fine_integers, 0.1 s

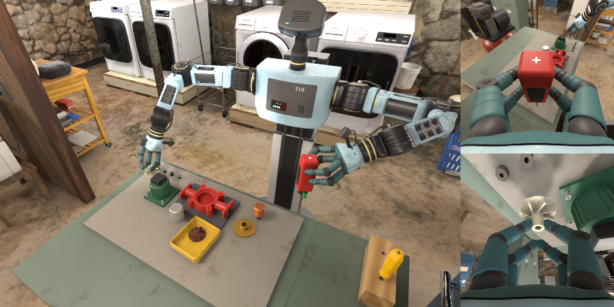R 517 -459 89, 43 -20 -88, 45 89 1, 11, tips 19 -12 130, 19 15 130, -19 5 130, -19 -5 130. L 516 170 297, 38 -81 -44, -91 -42 -1, 35, tips 18 24 130, 19 -27 131, -19 -27 131, -19 24 131. Base. Camera 1096 223 766, -71 -36 -60, -44 90 -2
51676,-45922,8923,6213,25857,-1348,1123,1872,-1238,13012,1857,1505,13016,-1857,525,12990,-1857,-518,13008,51567,17042,29682,19103,-12328,11937,3468,1840,2432,12989,1857,-2656,13142,-1857,-2659,13139,-1857,2431,13082,0,0,0

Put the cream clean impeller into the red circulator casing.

51945,-43181,14351,5419,26025,-1147,0,1873,125,12478,1857,-577,12072,-1857,-1368,11872,-1857,1379,11888,51555,17063,29745,19091,-12316,11953,1964,1839,-577,11587,1957,1945,10345,-1757,1948,10340,-1757,-1958,10384,-8,-23,-2
